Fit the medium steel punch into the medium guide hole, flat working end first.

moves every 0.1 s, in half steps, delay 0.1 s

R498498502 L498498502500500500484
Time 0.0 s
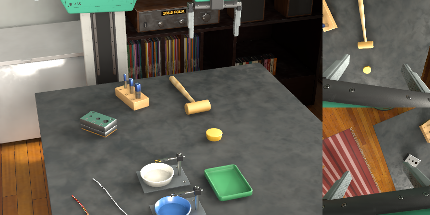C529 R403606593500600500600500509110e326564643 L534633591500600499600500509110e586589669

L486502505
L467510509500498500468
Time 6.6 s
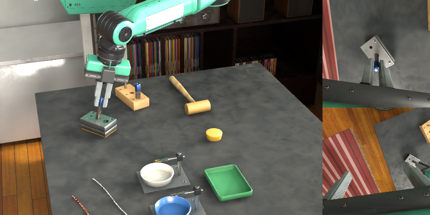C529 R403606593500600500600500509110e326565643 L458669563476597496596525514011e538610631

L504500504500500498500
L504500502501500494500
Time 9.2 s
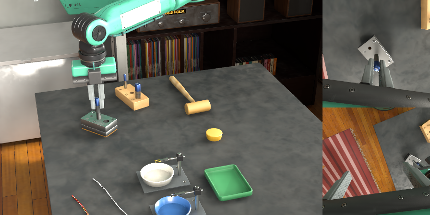C529 R403606593500600500600500509110e326565643 L456670563501600499599500515011e523605628

L502496502500500500500
L500502502504500498500
L500508500508500497500
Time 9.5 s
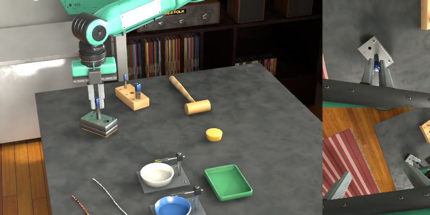C529 R403606593500600500600500509110e326565643 L456670563501600499599500515011e523605628

L502512500508500501500
L504512502505500506500
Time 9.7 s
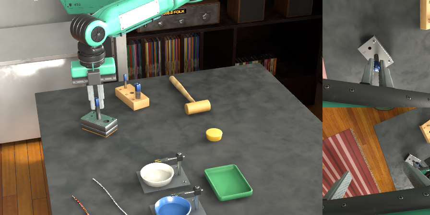C529 R403606593500600500600500509110e326565643 L456670562502600503599498515011e520606627

L504508504499500506500
L502500504494500503500
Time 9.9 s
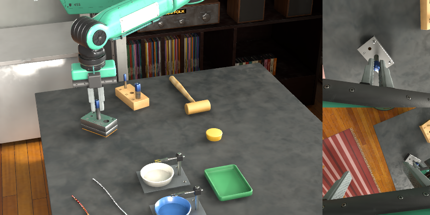C529 R403606593500600500600500509110e326565643 L456672562500600504599499515011e521607627

L500500504494500499500
L498502504495500494500
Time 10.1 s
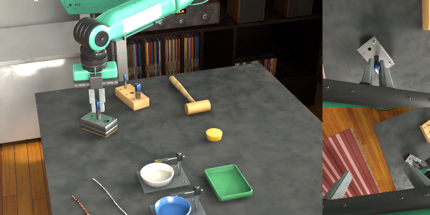C529 R403606593500600500600500509110e326565643 L456672562499600502599501515011e522607627

L498506504501500494500
L500508502506500497500
